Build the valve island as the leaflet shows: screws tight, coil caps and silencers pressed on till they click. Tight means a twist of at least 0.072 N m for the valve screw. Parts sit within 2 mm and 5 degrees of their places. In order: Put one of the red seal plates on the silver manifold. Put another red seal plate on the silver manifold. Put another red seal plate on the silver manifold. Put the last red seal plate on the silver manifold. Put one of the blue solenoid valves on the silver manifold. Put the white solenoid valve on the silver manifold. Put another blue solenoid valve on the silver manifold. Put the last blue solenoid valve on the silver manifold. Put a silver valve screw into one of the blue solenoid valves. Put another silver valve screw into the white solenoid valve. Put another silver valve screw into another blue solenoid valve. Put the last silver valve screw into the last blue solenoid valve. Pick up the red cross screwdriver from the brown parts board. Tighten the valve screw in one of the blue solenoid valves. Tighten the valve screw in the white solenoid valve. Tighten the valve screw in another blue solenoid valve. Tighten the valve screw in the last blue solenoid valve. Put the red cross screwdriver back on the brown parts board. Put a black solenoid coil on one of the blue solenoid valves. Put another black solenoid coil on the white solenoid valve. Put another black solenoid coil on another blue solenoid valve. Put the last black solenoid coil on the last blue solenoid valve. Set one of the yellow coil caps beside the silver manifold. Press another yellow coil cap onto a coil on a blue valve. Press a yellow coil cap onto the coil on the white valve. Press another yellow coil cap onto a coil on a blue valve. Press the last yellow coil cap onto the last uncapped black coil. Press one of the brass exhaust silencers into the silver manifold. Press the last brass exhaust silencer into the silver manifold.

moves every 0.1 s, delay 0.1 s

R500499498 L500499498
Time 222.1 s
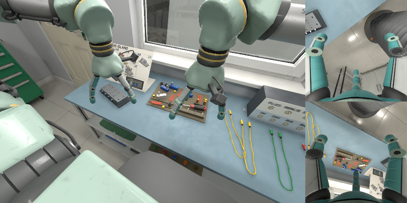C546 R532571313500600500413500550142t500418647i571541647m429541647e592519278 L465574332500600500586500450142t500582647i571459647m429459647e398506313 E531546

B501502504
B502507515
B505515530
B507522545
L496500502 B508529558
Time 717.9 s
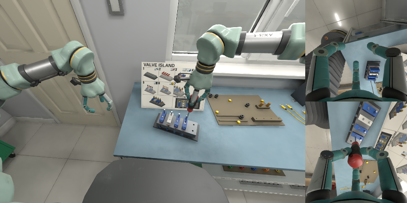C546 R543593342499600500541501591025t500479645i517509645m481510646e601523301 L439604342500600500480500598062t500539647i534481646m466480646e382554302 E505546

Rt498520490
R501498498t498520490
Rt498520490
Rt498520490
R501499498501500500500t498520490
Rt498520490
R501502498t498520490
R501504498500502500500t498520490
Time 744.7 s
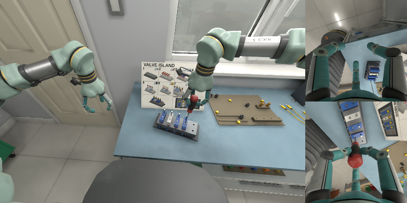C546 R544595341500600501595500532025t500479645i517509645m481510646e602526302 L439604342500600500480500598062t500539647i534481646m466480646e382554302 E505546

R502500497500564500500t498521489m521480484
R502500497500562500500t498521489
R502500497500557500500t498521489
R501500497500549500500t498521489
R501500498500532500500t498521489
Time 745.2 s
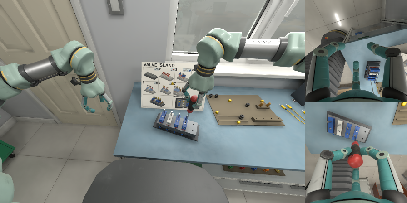C546 R545595341501600500579500439025t500479645i517509645m481510646e603529302 L439604342500600500480500598062t500539647i534481646m466480646e382554302 E505546

Rt498521489
Rt498521489
Rt498521490m521480485
Rt498521490
Rt498521489
R500500498500501500500t498521489
R500500498500511500500t498521489
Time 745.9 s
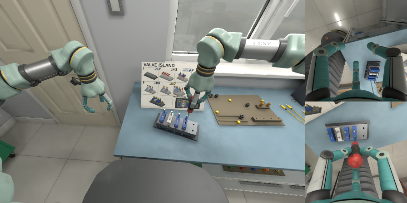C546 R545595341501600500559500419025t500479645i517509645m481510646e604530303 L439604342500600500480500598062t500539647i534481646m466480646e382554302 E505546

R501500498500522500500t498521489
R501500498500535500500t498521489
R501500498500543500500t498521489
R500500498500548500500t498521489
R500500497500549500500t498521489
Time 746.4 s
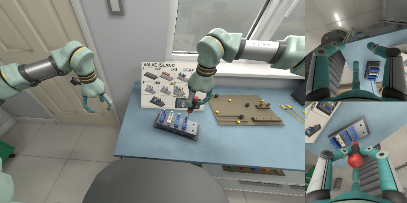C546 R545595340501600500517500401025t500479645i517509645m481510646e604532303 L439604342500600500480500598062t500539647i534481646m466480646e382554302 E505546

R500500498500550500500t498521489
R500500498500550500500t498521489e500507502
R500500498500550500500t498521489
R500500498500549500500t498521489
R500500498500549500500t498521489
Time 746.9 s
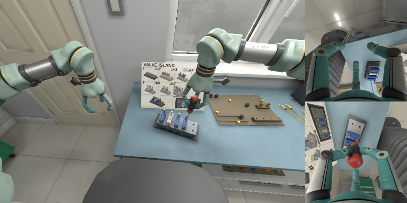C546 R544595340501600499442500418025t500479645i517509645m481510646e604535303 L439604342500600500480500598062t500539647i534481646m466480646e382554302 E505546

R500500498500550500500t498521489
R499500499500550500500t498521489
R499500499500550500500t498521489
R499500499500549500500t498521489m521479484
R500500499499550500500t498521489
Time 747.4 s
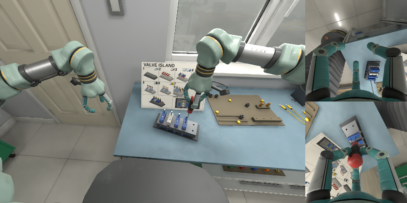C546 R544595340500600499401500483025t500479645i517508645m482510646e604539304 L439604342500600500480500598062t500539647i534481646m466480646e382554302 E505546

R500500499499550500500t499521489i488494494
R500500500500549500500t499521489
R500500500500543500500t499521489i486495494
R500500499500536500500t499521489i485496494m518476485
R500500499500523500500t499521489i484497494m517476485
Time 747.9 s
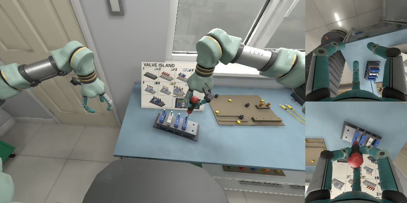C546 R543596340500600499415500553025t500479645i520506646m485512645e604544305 L439604342500600500480500598062t500539647i534481646m466480646e382554302 E505546

hold
hold
Rt499521489i483497493m516476485
R501500499
hold
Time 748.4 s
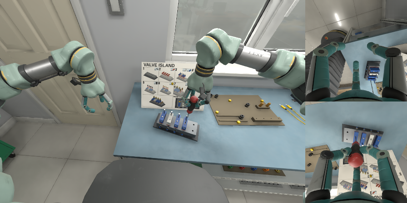C546 R543596340500600499424500565025t500479645i519507646m484511645e604545305 L439604342500600500480500598062t500539647i534481646m466480646e382554302 E505546

hold
R501499499500489500500
R501498498500481500500t499521489i483497493
R501496498500482500500
R501495498
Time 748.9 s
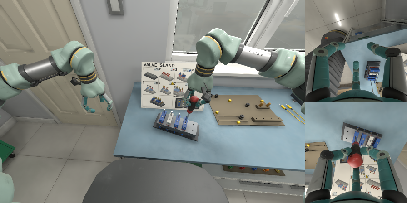C546 R543595340500600499415500553025t500479645i517510645m481510645e604544305 L439604342500600500480500598062t500539647i534481646m466480646e382554302 E505546

hold
R500495499t499521489i487494494m521479485
Rt499521489i488494494
Rt499522489
Rt499521489i488493494m522480484
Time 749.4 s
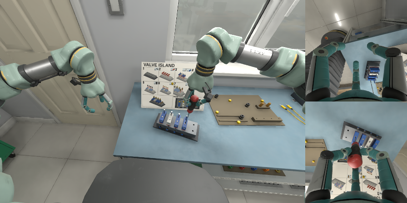C546 R543595340500600499413500550025t500479645i515511645m480509646e604543305 L439604342500600500480500598062t500539647i534481646m466480646e382554302 E505546

R501499498500497500500t499521489i489492494
R501500499500484500500t498521489m523481484
R501499498500467500500t498521489i490492494
R501499498500451500500t498521489
R502498497500441500500t498521489
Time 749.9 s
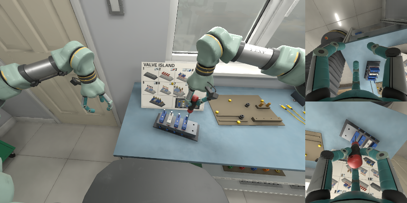C546 R543595340500600499403500526025t500479645i515510645m479509646e604542305 L439604342500600500480500598062t500539647i534481646m466480646e382554302 E505546

R502498498500437500500t498521490m524481484
R502498498500435500500t498521490i490492494
R502499498500435500500t498521490
R502499499500436500500t498521489i489491494m524481483
R502499499500446500500t498521489
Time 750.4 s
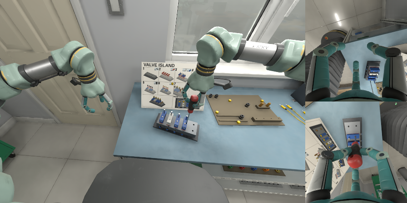C546 R544594339501600499426500433025t500479645i515510645m480509646e604536304 L439604342500600500480500598062t500539647i534481646m466480646e382554302 E505546

R501498499500459500500t498521489
R501498499501477500500t498521489i489491494
Rt498521489
R501499498500498500500t498521489m524481483
Rt498521489
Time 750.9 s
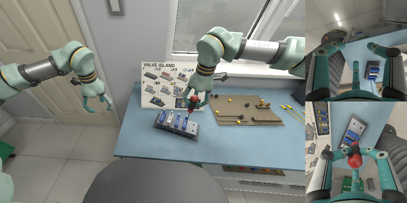C546 R544594340501600500465500406025t500479645i516510645m480509646e604533303 L439604342500600500480500598062t500539647i534481646m466480646e382554302 E505546

Rt498520489
Rt498520490
Rt498520489
R500498499t498520489
R501497500500500502500t498520489i489490493
R501497502500500503500t498520489
R501497502500500503500t498520490m525481483
Rt498520490
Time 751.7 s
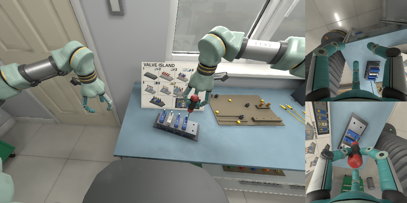C546 R544594340499600499465499406025t500479645i516510645m480509646e605534303 L439604342500600500480500598062t500539647i534481646m466480646e382554302 E505546

Rt498520490
R500499498t498520490
Rt498520490
Rt498520490
Rt498520490
Rt498520490
